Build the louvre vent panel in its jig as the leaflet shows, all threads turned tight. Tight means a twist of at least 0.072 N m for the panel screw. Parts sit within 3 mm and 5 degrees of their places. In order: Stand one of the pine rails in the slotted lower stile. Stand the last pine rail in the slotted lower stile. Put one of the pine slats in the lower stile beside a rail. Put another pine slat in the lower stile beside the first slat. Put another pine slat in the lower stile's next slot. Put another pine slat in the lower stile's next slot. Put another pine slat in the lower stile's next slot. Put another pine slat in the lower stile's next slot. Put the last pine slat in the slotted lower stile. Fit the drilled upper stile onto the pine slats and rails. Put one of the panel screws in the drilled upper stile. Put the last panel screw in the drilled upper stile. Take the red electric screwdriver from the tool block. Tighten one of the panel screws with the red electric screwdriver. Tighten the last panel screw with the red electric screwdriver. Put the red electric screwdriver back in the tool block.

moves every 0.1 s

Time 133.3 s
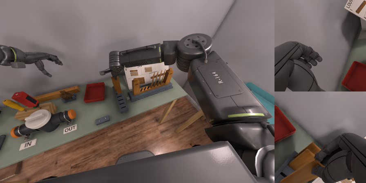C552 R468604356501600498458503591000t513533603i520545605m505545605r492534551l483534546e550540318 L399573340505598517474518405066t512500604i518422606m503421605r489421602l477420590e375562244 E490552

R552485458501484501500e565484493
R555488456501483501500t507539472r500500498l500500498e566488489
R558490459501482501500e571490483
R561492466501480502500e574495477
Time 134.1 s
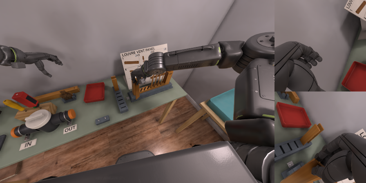C552 R502599341498600501425498566000t513533603i520545605m505545605r491534548l482535543e592537306 L399573341505598517474518405066t512500604i518422606m503421605r489421602l477420590e374562244 E490552

R546508547502480502500r500501499
R541509555502482502500
R537510556502483502500
R533509552502485502500
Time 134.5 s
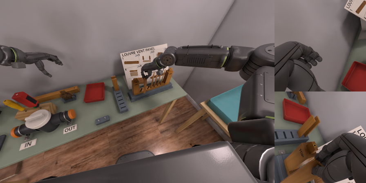C552 R516602357496600501413496549000t513533603i520545605m505545605r492535547l482535543e598542303 L399573341505598517474518405066t512500604i518422606m503421605r489421602l477420590e375562244 E490552

R528508544502487501500
R521506534502490501500
R514504522502493501500
hold
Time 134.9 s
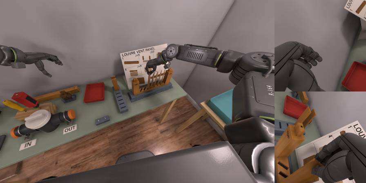C552 R523604369494600502408494538000t513533603i520545605m505545605r492535547l482535543e595549305 L399573340505598517474518405066t512500604i518422606m503421605r489421602l477420590e374562244 E490552

R504500504
hold
hold
hold
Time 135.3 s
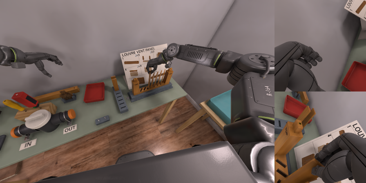C552 R524604370494600503407493537000t513533603i520545605m505545605r492535547l482535543e595549305 L399573340505598517474518405066t512500604i518422606m503421605r489421602l477420590e374562244 E490552

R500504499500500501500
R500507499499501502500
R500510499
R501510499
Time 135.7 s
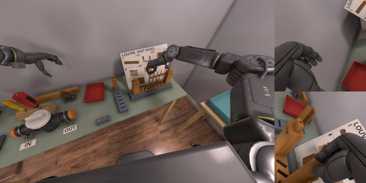C552 R524606370492600502408492538000t513533603i520545605m505545605r492535547l482535543e595551305 L399573341505598517474518405066t512500604i518422606m503421605r489421602l477420590e375562244 E490552

R501512499e497503503
R500513498
R500514499
R500513499
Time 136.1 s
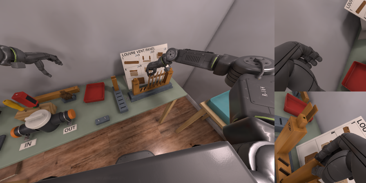C552 R524611370492600502408492538000t513533603i520545605m505545605r492535547l482535543e595552306 L399573341505598517474518405066t512500604i518422606m503421605r489421602l477420590e375562244 E490552

R501510499
hold
Rt507539473i494476485r500501500
hold
